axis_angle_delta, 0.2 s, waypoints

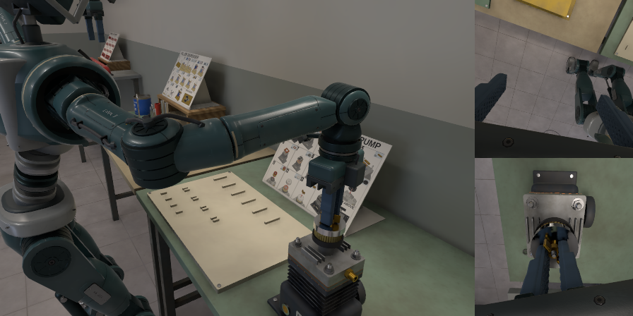R 359 -643 260, 0 -1 -100, 99 15 0, 13. L 283 396 512, 0 0 -100, 0 -100 0, 110. Base. Camera -95 -960 605, 55 73 -40, 80 -60 0

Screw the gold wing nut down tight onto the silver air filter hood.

right position: 0.1 0.0 0.0; rotation: 0.00 -0.02 -1.00 29.0; gripper: 0.0
left position: 0.0 0.0 0.0
base: 0.0 0.0 0.0
